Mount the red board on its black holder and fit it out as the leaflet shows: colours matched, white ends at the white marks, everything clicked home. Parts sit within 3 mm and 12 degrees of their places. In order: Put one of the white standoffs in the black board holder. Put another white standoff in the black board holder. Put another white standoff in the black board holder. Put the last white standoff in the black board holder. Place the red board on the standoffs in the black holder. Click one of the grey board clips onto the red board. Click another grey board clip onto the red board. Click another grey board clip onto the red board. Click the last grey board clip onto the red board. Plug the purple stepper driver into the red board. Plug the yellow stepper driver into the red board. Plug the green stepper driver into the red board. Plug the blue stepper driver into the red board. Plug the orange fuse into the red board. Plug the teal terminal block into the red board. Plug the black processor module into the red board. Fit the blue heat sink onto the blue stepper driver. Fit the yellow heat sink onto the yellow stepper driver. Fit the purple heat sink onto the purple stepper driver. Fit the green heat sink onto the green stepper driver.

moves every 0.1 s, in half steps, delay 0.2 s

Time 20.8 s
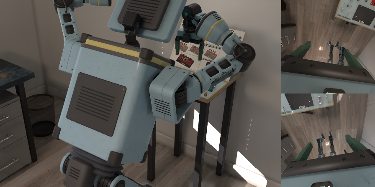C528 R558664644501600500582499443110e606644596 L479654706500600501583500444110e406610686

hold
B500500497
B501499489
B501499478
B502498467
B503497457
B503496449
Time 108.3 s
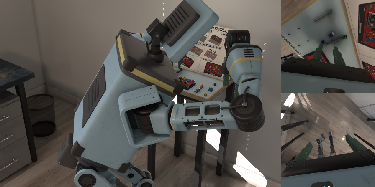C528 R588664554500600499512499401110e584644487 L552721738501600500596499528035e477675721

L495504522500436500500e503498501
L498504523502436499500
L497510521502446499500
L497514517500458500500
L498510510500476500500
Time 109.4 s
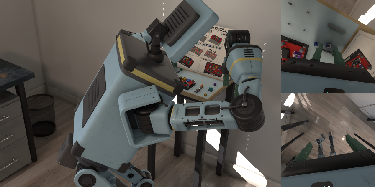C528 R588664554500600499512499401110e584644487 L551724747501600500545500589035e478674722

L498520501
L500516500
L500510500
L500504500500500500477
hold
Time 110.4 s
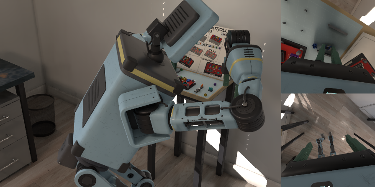C528 R588664554500600499512499401110e584644487 L551728747501600500543500590020e478674722

L505456491501526502500
L509462482501552502500
L512474474500564500500
L512484470500568500500
L514492469500568500500
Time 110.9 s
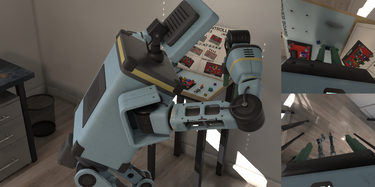C528 R588664554500600499512499401110e584644487 L552719744500600501564499577020e478673722

L512496470498568501500
L512498470498568501500
L513500472498566501500
L511500472500568500500
L511500472499568498500
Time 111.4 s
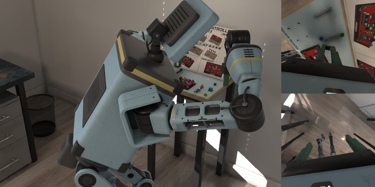C528 R588664554500600499512499401110e584644487 L556717735500600500598500517020e480672722

L512500474499566498500
L512500474500568500500
L511500472500568500500
L511500472498568501500
L510500475498566501500
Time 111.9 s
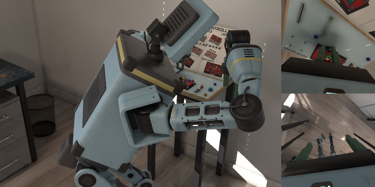C528 R588664554500600499512499401110e584644487 L559717729501600501592499461020e482671722

L510500475500566500500
L511500472500568500500
L511500472500568500500
L511500472500568500500
L511500472499568498500
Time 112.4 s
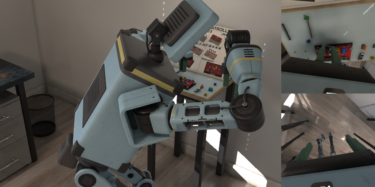C528 R588664554500600499512499401110e584644487 L562717722501600500551500414020e484669723

L513500472499568498500
L513500472500568500500
L514500469500568500500
L513502467500566500500
L515504466500566500500
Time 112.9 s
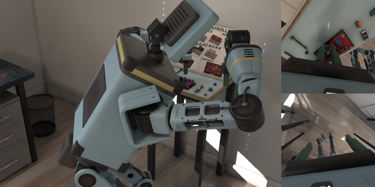C528 R588664554500600499512499401110e584644487 L565717714501600500490500401020e488666723

L513506467500564500500
L510514475499546498500
L505520487500526500500
L502514495
Le501506502
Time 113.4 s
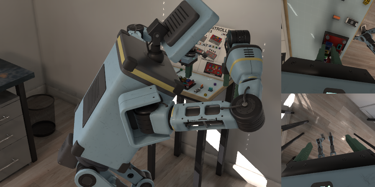C528 R588664554500600499512499401110e584644487 L568720706501600500441501419020e492662723

L500500500499500498500
hold
L501500502500500500500
hold
hold
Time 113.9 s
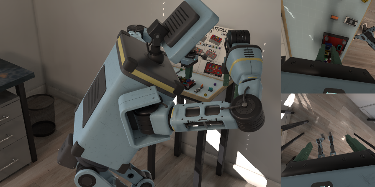C528 R588663554500600499512499401110e584644487 L568721706502600500439501421020e493663723

hold
L499502498
L499504498
L500504500
L500504500
L500506500
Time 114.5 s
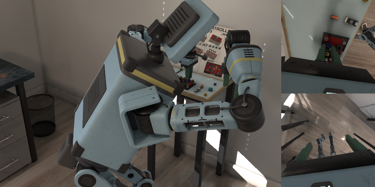C528 R588664554500600499512499401110e584645487 L568721706501600500439501421020e493663723

L500506500
L500508500
L500508500
L500508500
L500510500
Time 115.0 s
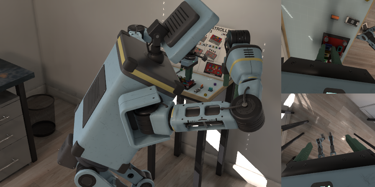C528 R588664554500600499512499401110e584645487 L568723706501600500439501421020e493663723

hold
hold
hold
L500504500
L500498500
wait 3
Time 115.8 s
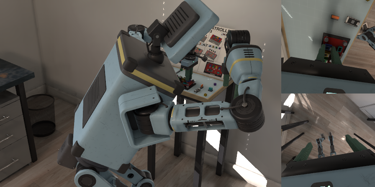C528 R588664554500600499512499401110e584645487 L569723706501600500439501421020e493663723

hold
L500500500498500501515
L500500500498500501507
L500500500500500500500
hold
hold
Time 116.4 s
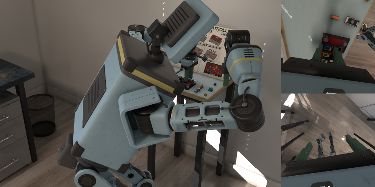C528 R588664554500600499512499401110e584644487 L569723706501600499439500421028e493663723

L500492500
L502484499500496500500
L506476495500482500500
L515476489500466500500
L521484483500450500500
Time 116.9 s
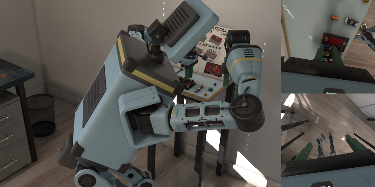C528 R588664554500600499512499401110e584645487 L569720705501600500443500418027e494662723

L526494481501440502500
L525500479501436502500
L524502480500434500492
L523504483502432499500
L521504483500434500500
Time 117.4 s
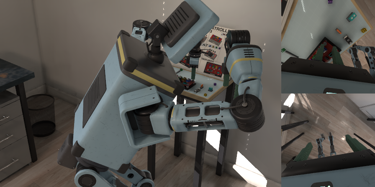C528 R588664554500600499512499401110e584644487 L575718701501600500488500401027e500656722

L523504483499434498500e526490494
L525504482499434498500e528490493
L524504480500432500500e531486492
L525504479500434500500
L523512483500444500500
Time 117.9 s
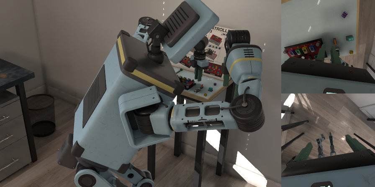C528 R588663554500600499512499401110e584645487 L581719696501600500548500412019e508652721

L518516487500456500500
L509510491499474498500
L505504496499492498500
L500500500
hold
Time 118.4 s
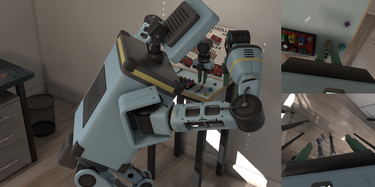C528 R588664554500600499512499401110e584644487 L586722692501600500579499438019e515649718

hold
hold
L500512500500498500500
L500522500
L500526500
L500520500
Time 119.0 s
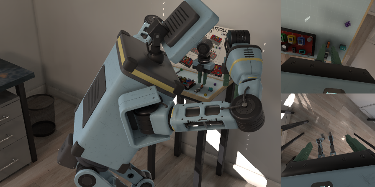C528 R588664554500600499512499401110e584644487 L585723692501600500579499439019e515649718

L498512501
L500506500
hold
hold
L500500500500500500481
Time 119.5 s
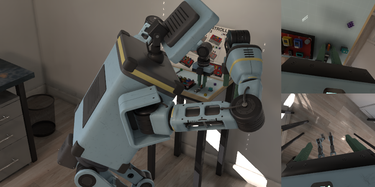C528 R588664554500600499512499401110e584644487 L586727692501600500579499439019e516650718

hold
hold
hold
L500498500
L500490500
L498480501
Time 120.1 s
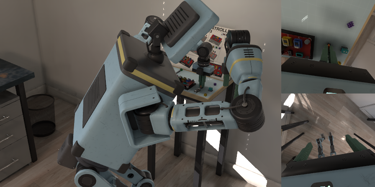C528 R588664554500600499512499401110e584644487 L586727692501600500579499439004e516650718

L486472504
L471468509
L446474517
L425484524
L415490527
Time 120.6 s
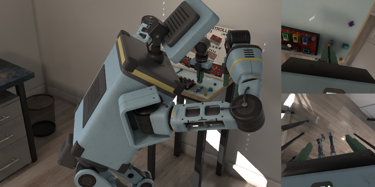C528 R588664554500600499512499401110e584644487 L581721694502600500579499439004e512650720

L417494526
L428498521
L444500518
L464506513
L481510507
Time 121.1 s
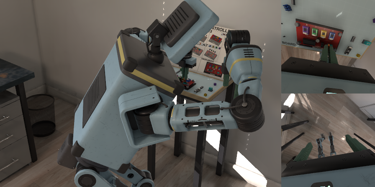C528 R588664554500600499512499401110e584645487 L561719700502600500579498439004e488667723

L492508502
hold
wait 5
L501502502
L501504502498498501500
L501504502
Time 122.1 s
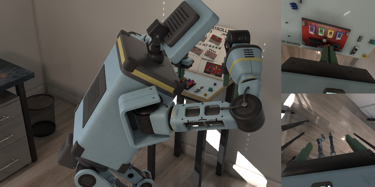C528 R588664554500600499512499401110e584644487 L557720701501600500579499439004e483674722

L500504500
L500506500
L500506500
L500508500
L500510500
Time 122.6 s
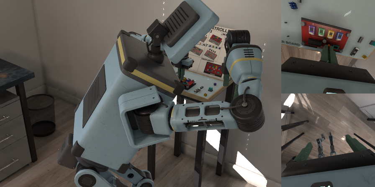C528 R588664554500600499512499401110e584644487 L557721701501600500580499439004e483674722

L500512500
L500516500
L500518500
L500518500
L500514500
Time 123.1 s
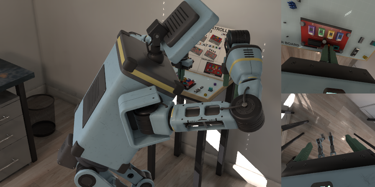C528 R588664554500600499512499401110e584644487 L557722701501600500580499439004e483674722

hold
hold
L500504500
L500498500
L500496500
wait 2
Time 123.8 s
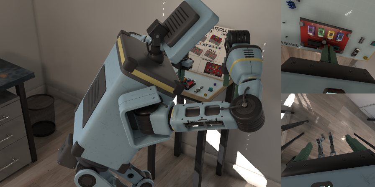C528 R588664554500600499512499401110e584645487 L557723701501600500580499439004e483674722

L500498500
L500500500500500500515
L500500500500500500507
hold
hold
L500498500
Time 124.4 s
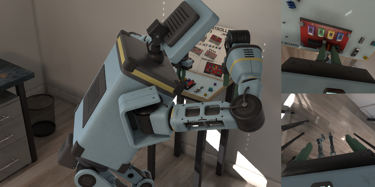C528 R588663554500600499512499401110e584644487 L557723701501600499580499439012e482674722

L500488500
L502474499500502500500
L514466493500514500500
L533464486500530500500
L550480479500550500500
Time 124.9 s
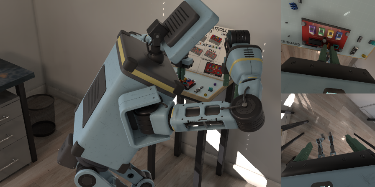C528 R588664554500600499512499401110e584644487 L557719701501600499578499438011e483673723

L559496474500562500500
L559506474500568500500e564438496
L557508475499570498516e565456491
L555508476499570498500
L557506475501570497500
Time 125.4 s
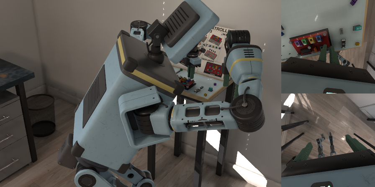C528 R588664554500600499512499401110e584645487 L571716695500600500537500407011e497657723

L557508475501570497500
L555508476500568500500
L560508476500570500500
L559510474500568500500
L553516477499556498500
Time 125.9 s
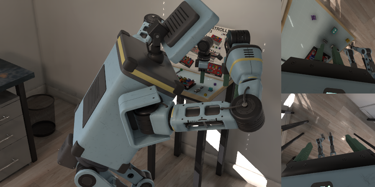C528 R588664554500600499512499401110e584644487 L586718689501600500473500404027e515647718

L542518482499540498500
L522512490500520500500
L507504497502506499500
hold
hold
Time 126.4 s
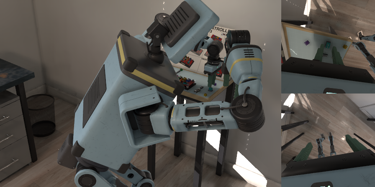C528 R588664554500600499512499401110e584644487 L597721684500600500439500420027e529645712

hold
hold
L498514501
L496524502498500501500
L496526502
L499522503
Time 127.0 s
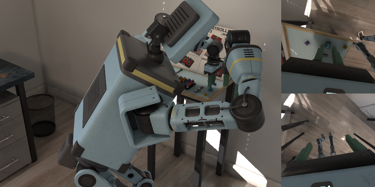C528 R588664554500600499512499401110e584644487 L597722684501600500440501420027e529645712

L500514500
L500506500
hold
L500500500499500498480
hold
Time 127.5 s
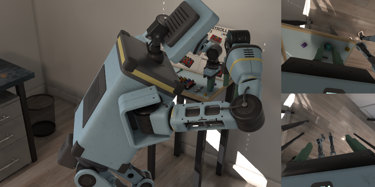C528 R588664554500600499512499401110e584644487 L597727684500600500440500420027e530647712

hold
hold
L500498500
L500490500e498502501
L498480501e493500503
L487464506e481492507
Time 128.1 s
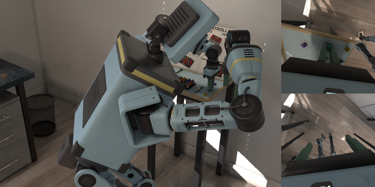C528 R588664554500600499512499401110e584644487 L597727684501600499440500420012e529647712

L472452511e463494515
L442464523501500502500
L416482533
L401492538
L401496538
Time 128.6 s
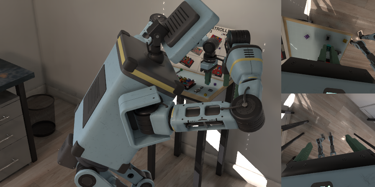C528 R588664554500600499512499401110e584644487 L590718687501600500440501420012e520647716

L412500533501502502500
L424504527
L451512519
L477518511
L491514504
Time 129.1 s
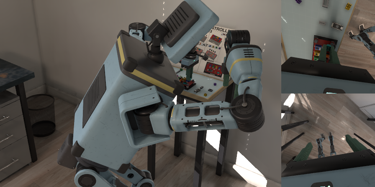C528 R588664554500600499512499401110e584645487 L566717696501600500439501421012e493662723

hold
hold
hold
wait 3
L501502502499500498500
L499502503
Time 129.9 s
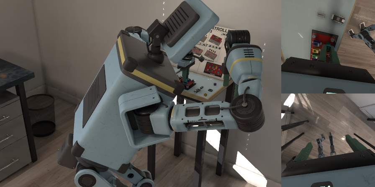C528 R588664554500600499512499401110e584644487 L563720697501600500439501421012e490665723

L499502503
L500502500
L500504500
L500504500
L500506500
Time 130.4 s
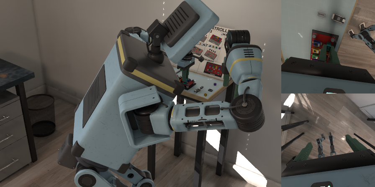C528 R588664554500600499512499401110e584644487 L563721698501600500439501421012e489666723

L500506500
L500508500
L500510500
L500510500
L500508500
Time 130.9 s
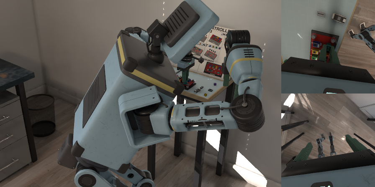C528 R588664554500600499512499401110e584644487 L563722698501600500439501421012e489666723

L500508500
L500508500498500501500
hold
hold
L500504500
L500500500
